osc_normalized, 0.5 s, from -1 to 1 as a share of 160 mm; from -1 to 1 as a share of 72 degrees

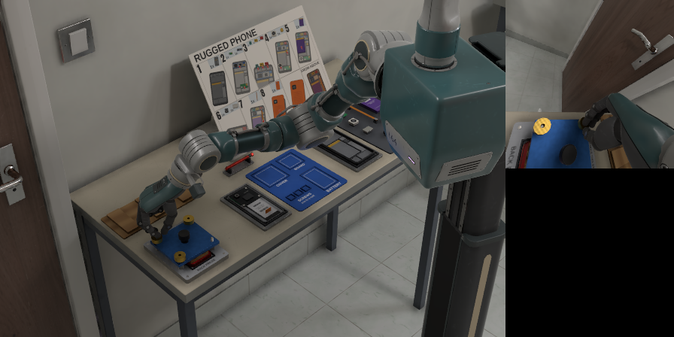R 539 -261 63, 0 -1 -100, 99 -16 0, 2, tips 14 39 123, 23 54 123, 6 59 124, -10 41 58, -21 41 52. Base. Camera 743 1048 1205, -25 -76 -60, -94 33 -2

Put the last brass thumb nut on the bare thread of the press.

[-0.434, -0.300, 0.194, 0.001, -0.001, 0.057, 0.28, -0.002, -0.050, 0.000, -0.007, 0.041, 0.000, 0.000, 0.035, 0.000, 0.001, 0.000, 0.022, 0.000, -0.005, 0.023, 0.000, 0.000, 0.000]
